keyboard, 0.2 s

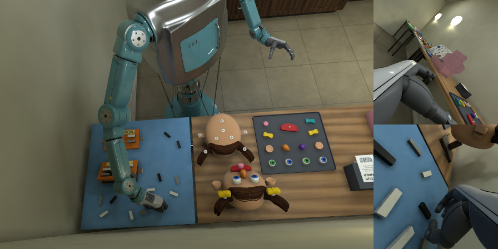R -203 1100 43, -6 91 -42, 99 0 -13, 9, tips 17 30 106, 18 64 108, 7 44 74. L 446 1035 808, 0 0 -100, -100 -2 0, 96, tips 15 12 123, 21 -106 124, 4 -106 125. Base. Camera 1114, -5 92 38, 100 6 0

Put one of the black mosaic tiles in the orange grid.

R> f8 w2 q1
